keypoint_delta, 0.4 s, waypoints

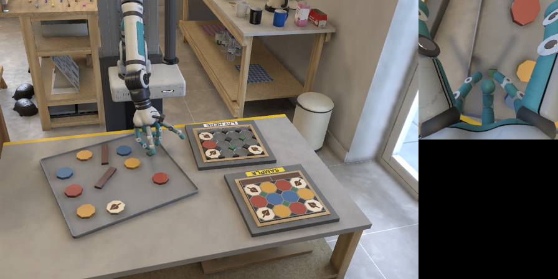R -155 915 1244, 25 94 -24, -95 28 11, 90, tips 0 -119 127, 111 -36 130, 12 16 146, 12 -17 93, -20 -6 147. Base. Camera 969, 4 58 82, 100 -6 0

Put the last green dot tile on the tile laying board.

R488510499502499495494500501t500500500i500500500m500500500r500500500l500500500 B500500500
